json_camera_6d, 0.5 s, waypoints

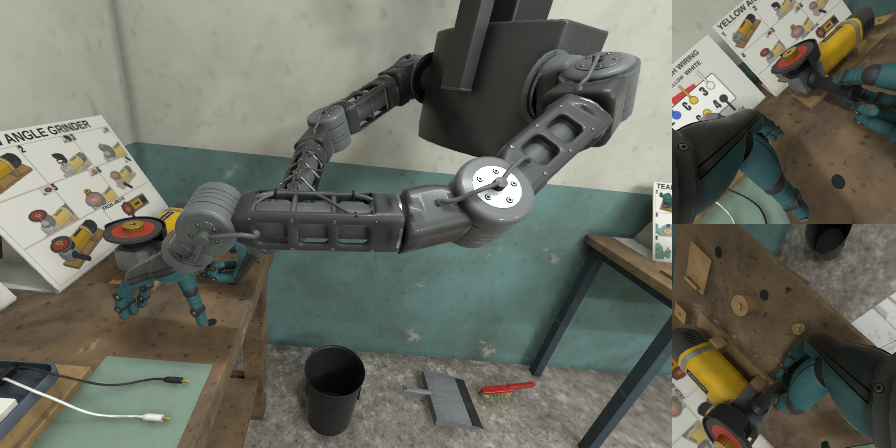R -279 71 642, -100 1 2, 2 77 63, 23, tips 15 26 124, 23 64 125, 6 65 125, -10 40 66. L -273 143 510, -9 90 42, 97 18 -17, 96, tips 15 12 123, 21 -106 124, 4 -106 125, -13 -107 122. Base. Camera 427, 10 -90 -43
{"right": {"position": [-0.279, 0.071, 0.642], "rotation": [0.006, -0.633, 0.774, 0.019, 0.774, 0.633], "gripper": 0.023, "thumb": [0.015, 0.026, 0.124], "index": [0.023, 0.064, 0.125], "middle": [0.006, 0.065, 0.125], "ring": [-0.010, 0.040, 0.066]}, "left": {"position": [-0.273, 0.143, 0.510], "rotation": [0.226, -0.395, 0.890, 0.969, 0.180, -0.166], "gripper": 0.096, "thumb": [0.015, 0.012, 0.123], "index": [0.021, -0.106, 0.124], "middle": [0.004, -0.106, 0.125], "ring": [-0.013, -0.107, 0.122]}, "base": [0.000, 0.000, 0.000]}

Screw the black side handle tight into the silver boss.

{"right": {"position": [-0.279, 0.073, 0.643], "rotation": [0.012, -0.255, 0.967, 0.014, 0.967, 0.254], "gripper": 0.010, "thumb": [0.016, 0.039, 0.121], "index": [0.023, 0.056, 0.124], "middle": [0.006, 0.058, 0.123], "ring": [-0.010, 0.040, 0.065]}, "left": {"position": [-0.272, 0.143, 0.510], "rotation": [0.226, -0.395, 0.890, 0.969, 0.180, -0.166], "gripper": 0.096, "thumb": [0.015, 0.012, 0.123], "index": [0.021, -0.106, 0.124], "middle": [0.004, -0.106, 0.125], "ring": [-0.013, -0.107, 0.122]}, "base": [0.000, 0.000, 0.000]}
